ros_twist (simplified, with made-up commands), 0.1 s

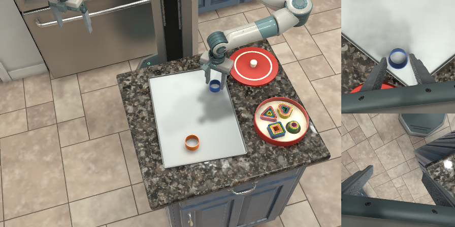R 469 -229 235, 0 0 -100, 0 100 0, 128. L 443 388 39, 0 0 -100, -16 -99 0, 59. Base. Camera 1483 633 1481, -49 -22 -84, -33 94 -6

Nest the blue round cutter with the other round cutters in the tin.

right_twist: {linear: {x: 0.000, y: 0.000, z: 0.000}, angular: {x: 0.00, y: 0.00, z: 0.00}}
right_gripper: {position: 0.128}
left_twist: {linear: {x: 0.002, y: 0.000, z: -0.005}, angular: {x: 0.00, y: 0.00, z: 0.00}}
left_gripper: {position: 0.059}
cmd_vel: {linear: {x: 0.000, y: 0.000}, angular: {z: 0.00}}
